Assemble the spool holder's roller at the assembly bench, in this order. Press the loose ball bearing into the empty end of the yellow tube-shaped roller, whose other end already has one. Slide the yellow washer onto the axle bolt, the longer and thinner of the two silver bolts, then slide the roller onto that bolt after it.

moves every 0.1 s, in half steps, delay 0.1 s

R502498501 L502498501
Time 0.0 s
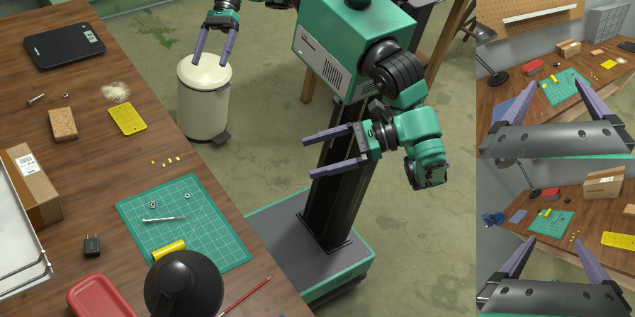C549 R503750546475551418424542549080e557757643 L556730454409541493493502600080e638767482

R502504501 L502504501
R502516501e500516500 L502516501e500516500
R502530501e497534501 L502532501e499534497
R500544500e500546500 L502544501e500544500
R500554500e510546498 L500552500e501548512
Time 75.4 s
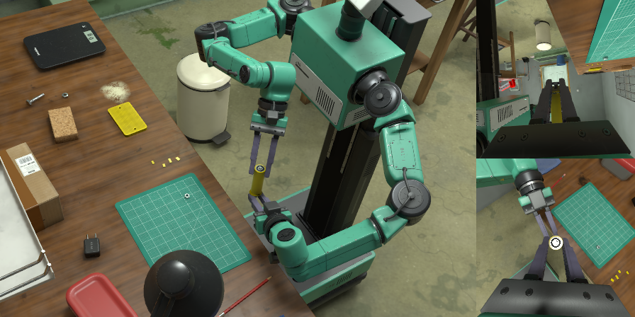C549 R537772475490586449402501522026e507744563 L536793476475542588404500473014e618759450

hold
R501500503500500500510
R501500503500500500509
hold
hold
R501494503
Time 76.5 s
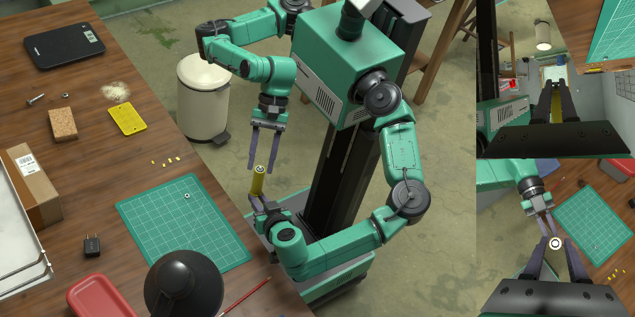C549 R537768475490586450402501522035e507741563 L536793476475542587404500473014e618759450

hold
hold
R501498503498500499479
hold
R501498503500500500500
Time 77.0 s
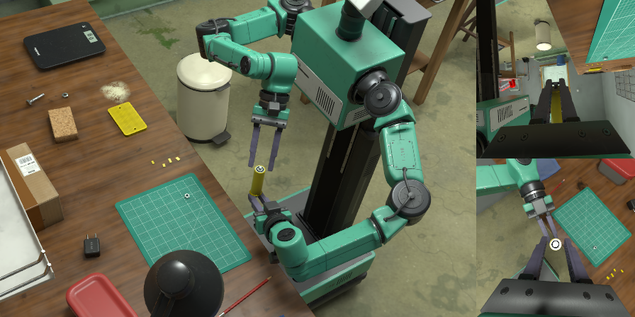C549 R537765475490586449402502522034e507740562 L536793476475542587404500473014e618759450

hold
R501500503
R501504503
R501510503
R499512502
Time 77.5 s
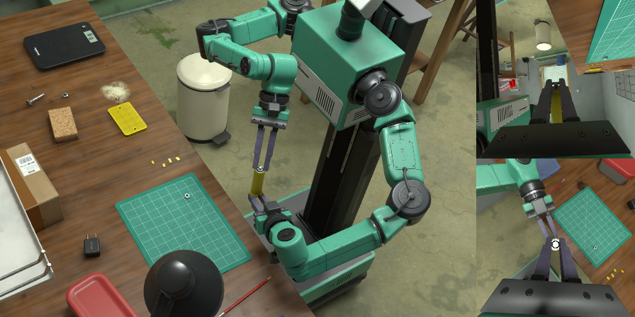C549 R537766475490586449402502522014e507740562 L536793476475542587404500473014e618759450

R499514502
R501514503
R501516503
hold
hold
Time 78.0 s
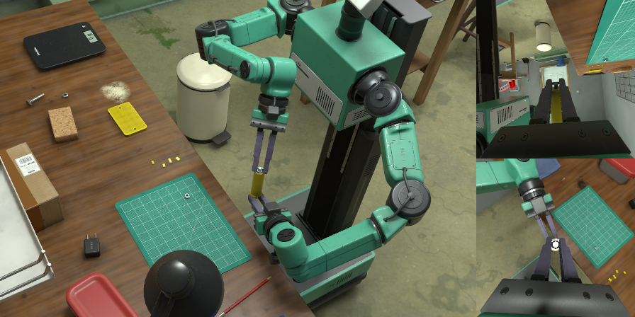C549 R537768474490585449402502522014e507742563 L536794476475542587404500473014e618759450

hold
R501494503502500501503
R500478504502500501515
R498460519503502499500
R492452540508504497514 L499498502
R485468568512508497500 L490498502492506503500
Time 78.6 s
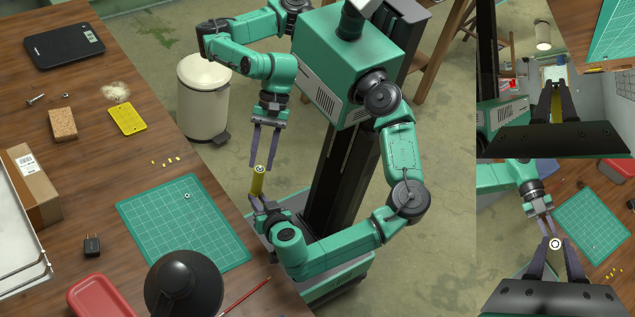C549 R536764476490586450402501522029e507739562 L536792476475541588404500473014e618758450

R479492590517510497512 L479500501485512508500
R478504591518510495500e479490548 L470500499479518512500
R480506582518508495505e481482549 L462498497475520515500
R487504563514506498500e487484536 L460498496472522516500
R494502544510504498500e492486525 L461498494472522516500
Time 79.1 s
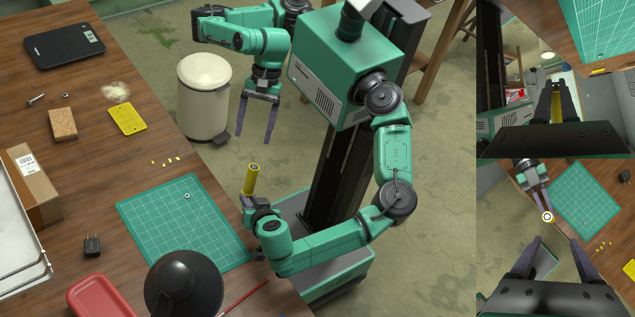C549 R531761496489592463404501530060e502736573 L530793475482552584402489485014e609759450

R498504523e497488514 L460498492474522516500
R500500509e499494506 L459496493474522516500
R501498503 L458496495472522516500
R501498503 L458496495472522516500
L457498492472522517500
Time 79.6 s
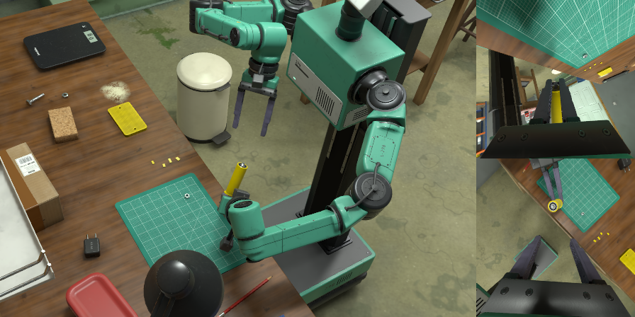C549 R530762501490594467405500531060e501733577 L518792473490569572404474511014e594755451

L457498492472522517500
L454500493472522516500
L453502492474522516500
L450504493474522516500
L450508493472522516500
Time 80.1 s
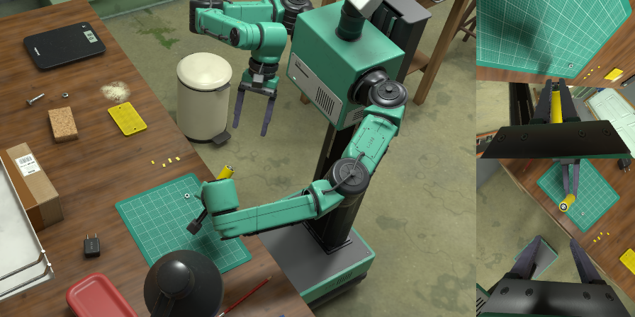C549 R530762501490594467405500531060e501733577 L504793470492585553415466541014e578749457

L448508493472522517500
L448506493473522518500
L448506493474522516500
L448506493472522516500
L448506493472522517500
